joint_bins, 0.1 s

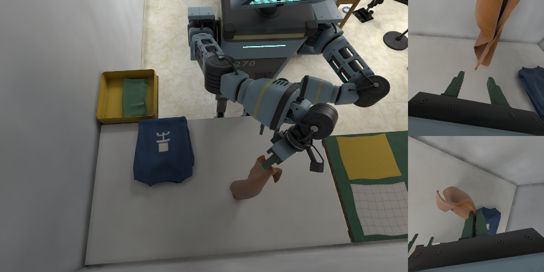R joints 122 -3 -91 45 80 -109 13, 583 -70 503, 28 -37 -89, 43 -78 46, 4. L joints 101 25 -109 137 -156 88 106, 397 36 275, 78 -23 -58, -27 -96 0, 52. Torso joints 511. Base. Camera 708 -280 1114, -35 3 -94, 6 100 1

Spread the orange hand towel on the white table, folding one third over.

128 128 128 128 128 128 128 0 128 128 128 128 128 128 128 120 128 128 128 128
